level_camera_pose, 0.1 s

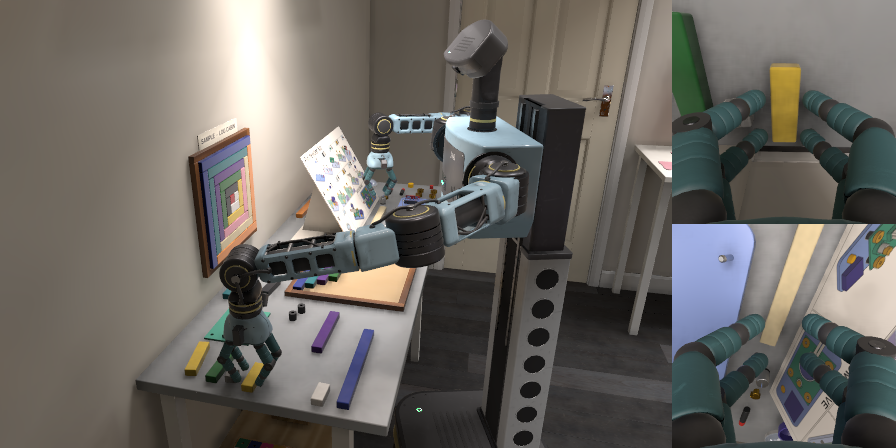R 136 583 1698, -1 100 0, -100 -1 -9, 28, tips 19 -22 131, 19 22 131, -19 22 131, -19 -22 131. L -169 649 839, 0 100 0, 97 0 -25, 28, tips 18 22 131, 19 -22 131, -19 -22 131, -19 22 131. Base. Camera 675, -1 38 92, 100 1 0
R534646675499600500400499491028t500500500i500500500m500500500r500500500 L458662460500600500597500475028t500500500i500500500m500500500r500500500 B500500500

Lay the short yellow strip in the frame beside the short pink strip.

Rr500499500 L458664460500600500597500475028i500501500m500501500r500499500
